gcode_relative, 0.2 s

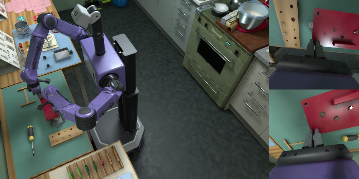R 482 -71 102, 0 0 -100, 6 100 0, 9. L 398 119 102, 0 1 -100, -6 -100 -1, 9. Base. Camera 318 988 1309, -28 -54 -79, -90 44 1

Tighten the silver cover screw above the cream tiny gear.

T1 G91 G1 X0.0 Y0.0 Z0.0 A0.1 B0.0 C-22.5 S0.4
T2 G91 G1 X0.0 Y0.0 Z0.0 A-0.2 B0.0 C-23.0 S0.5
